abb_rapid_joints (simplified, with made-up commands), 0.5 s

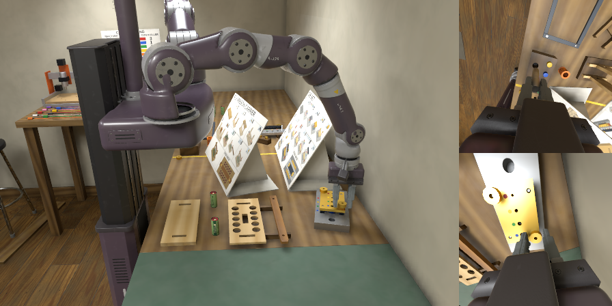R joints -15 79 7 65 1 30 -63, 526 -63 924, 0 0 -100, 97 -22 0, 31. L joints 99 55 10 94 1 21 -5, -3 604 1018, 0 0 -100, 100 9 0, 17. Torso joints 935. Base. Camera 188 -994 1488, 0 92 -39, 100 -2 -3
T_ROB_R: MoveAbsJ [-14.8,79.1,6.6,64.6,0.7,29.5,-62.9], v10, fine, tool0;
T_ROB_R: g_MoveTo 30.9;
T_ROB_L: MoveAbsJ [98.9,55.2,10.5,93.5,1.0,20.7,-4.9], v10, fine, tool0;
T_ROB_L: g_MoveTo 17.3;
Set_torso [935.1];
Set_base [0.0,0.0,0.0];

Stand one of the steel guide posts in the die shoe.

T_ROB_R: MoveAbsJ [-14.8,78.2,8.0,64.4,0.9,28.8,-116.7], v20, fine, tool0;
T_ROB_L: MoveAbsJ [98.9,55.1,10.4,93.6,1.0,20.7,-4.9], v10, fine, tool0;
T_ROB_L: g_MoveTo 8.5;
Set_base [0.1,-0.1,0.0];
